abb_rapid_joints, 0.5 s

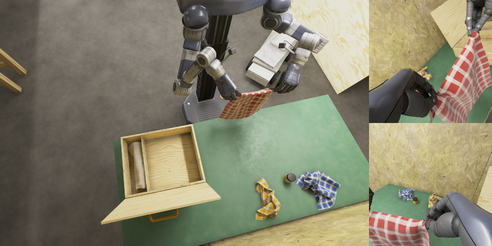R joints 30 46 -30 128 47 -101 51, 442 -89 1237, 14 57 -81, 98 0 18, 0, tips 14 46 124, 22 53 126, 2 48 126, -13 47 122, -27 48 109. L joints 56 72 -59 119 75 -81 29, 442 129 1203, 4 -21 -98, -88 46 -14, 0, tips 20 -46 121, 21 -59 126, 4 -55 124, -13 -51 122, -27 -53 109. Torso joints 697. Base. Camera 862 -455 2060, -38 9 -92, 24 97 0
T_ROB_R: MoveAbsJ [30.2,46.1,-29.8,128.0,46.6,-100.7,50.8], vmax, fine, tool0;
T_ROB_R: g_MoveTo 0.0;
T_ROB_R: Set_thumb [13.7,45.7,123.7];
T_ROB_R: Set_index [21.7,53.2,126.4];
T_ROB_R: Set_middle [1.9,48.2,125.7];
T_ROB_R: Set_ring [-12.7,47.0,121.9];
T_ROB_R: Set_little [-27.2,48.5,109.1];
T_ROB_L: MoveAbsJ [56.4,72.0,-59.3,119.1,74.5,-80.9,28.6], vmax, fine, tool0;
T_ROB_L: g_MoveTo 0.0;
T_ROB_L: Set_thumb [19.7,-46.4,121.5];
T_ROB_L: Set_index [21.3,-58.6,125.9];
T_ROB_L: Set_middle [3.6,-54.8,124.3];
T_ROB_L: Set_ring [-12.7,-51.5,122.0];
T_ROB_L: Set_little [-27.2,-53.2,109.5];
Set_torso [696.8];
Set_base [0.0,0.0,0.0];

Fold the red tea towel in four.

T_ROB_R: MoveAbsJ [30.2,46.2,-29.8,128.0,46.6,-100.8,50.9], vmax, fine, tool0;
T_ROB_R: Set_thumb [19.6,77.6,105.3];
T_ROB_R: Set_index [18.9,30.0,115.1];
T_ROB_R: Set_middle [4.6,38.1,120.0];
T_ROB_R: Set_little [-27.2,48.4,109.1];
T_ROB_L: Set_thumb [19.5,-70.8,107.5];
T_ROB_L: Set_index [19.8,-37.5,116.5];
T_ROB_L: Set_middle [4.3,-48.1,120.8];
T_ROB_L: Set_ring [-12.7,-51.4,122.0];
T_ROB_L: Set_little [-27.1,-53.2,109.5];
Set_base [0.1,0.1,0.0];
